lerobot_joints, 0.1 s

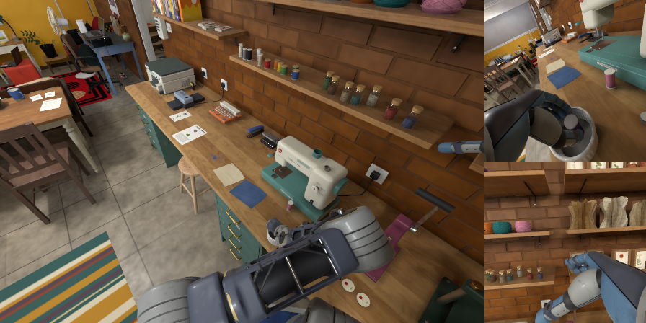R joints 24 -45 -16 133 17 18 28, 444 -314 716, 85 14 -51, 31 -91 27, 81, tips 13 -10 103, 18 89 104, 3 90 105, -11 90 102. L joints -65 73 -28 113 49 -21 67, 633 -97 67, 31 -27 -91, -67 -74 0, 35, tips 13 -16 104, 18 -64 105, 3 -63 105, -11 -66 102. Torso joints 710. Camera 149 4 907, 72 9 -69, 12 -99 0
{"right_j1.pos": 23.6, "right_j2.pos": -45.2, "right_j3.pos": -16.1, "right_j4.pos": 132.5, "right_j5.pos": 17.1, "right_j6.pos": 17.7, "right_j7.pos": 28.2, "right_grip.pos": 100, "right_thumb_x.pos": 12.5, "right_thumb_y.pos": -10.3, "right_thumb_z.pos": 103.3, "right_index_x.pos": 17.8, "right_index_y.pos": 89.0, "right_index_z.pos": 104.3, "right_middle_x.pos": 3.3, "right_middle_y.pos": 89.6, "right_middle_z.pos": 105.3, "right_ring_x.pos": -10.6, "right_ring_y.pos": 89.9, "right_ring_z.pos": 102.2, "left_j1.pos": -65.4, "left_j2.pos": 73.5, "left_j3.pos": -27.9, "left_j4.pos": 112.7, "left_j5.pos": 49.4, "left_j6.pos": -21.1, "left_j7.pos": 66.7, "left_grip.pos": 44, "left_thumb_x.pos": 12.8, "left_thumb_y.pos": -15.6, "left_thumb_z.pos": 104.4, "left_index_x.pos": 18.0, "left_index_y.pos": -63.8, "left_index_z.pos": 104.9, "left_middle_x.pos": 3.4, "left_middle_y.pos": -63.5, "left_middle_z.pos": 105.3, "left_ring_x.pos": -11.0, "left_ring_y.pos": -65.6, "left_ring_z.pos": 102.1, "t1.pos": 710.3}

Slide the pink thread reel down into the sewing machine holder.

{"right_j1.pos": 23.6, "right_j2.pos": -45.2, "right_j3.pos": -16.1, "right_j4.pos": 132.5, "right_j5.pos": 17.0, "right_j6.pos": 17.7, "right_j7.pos": 28.2, "right_grip.pos": 100, "right_thumb_x.pos": 12.5, "right_thumb_y.pos": -10.3, "right_thumb_z.pos": 103.3, "right_index_x.pos": 17.8, "right_index_y.pos": 89.0, "right_index_z.pos": 104.3, "right_middle_x.pos": 3.3, "right_middle_y.pos": 89.6, "right_middle_z.pos": 105.3, "right_ring_x.pos": -10.6, "right_ring_y.pos": 89.9, "right_ring_z.pos": 102.2, "left_j1.pos": -65.3, "left_j2.pos": 68.9, "left_j3.pos": -29.6, "left_j4.pos": 114.5, "left_j5.pos": 48.2, "left_j6.pos": -19.3, "left_j7.pos": 64.7, "left_grip.pos": 68, "left_thumb_x.pos": 12.8, "left_thumb_y.pos": -5.5, "left_thumb_z.pos": 104.4, "left_index_x.pos": 18.0, "left_index_y.pos": -72.6, "left_index_z.pos": 104.9, "left_middle_x.pos": 3.4, "left_middle_y.pos": -73.2, "left_middle_z.pos": 105.3, "left_ring_x.pos": -11.0, "left_ring_y.pos": -73.6, "left_ring_z.pos": 102.1, "t1.pos": 710.3}
